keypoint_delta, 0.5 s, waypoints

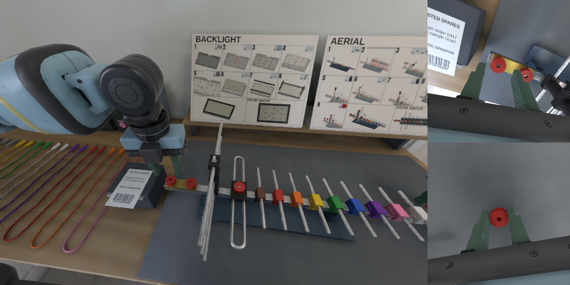R 585 377 182, 0 100 0, 100 0 -9, 27. L -115 285 218, 1 100 0, 100 -1 3, 40. Base. Camera 429, 0 67 75, 100 0 0

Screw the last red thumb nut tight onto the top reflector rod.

R500500500526500497475500502 L500509499500499501500500501
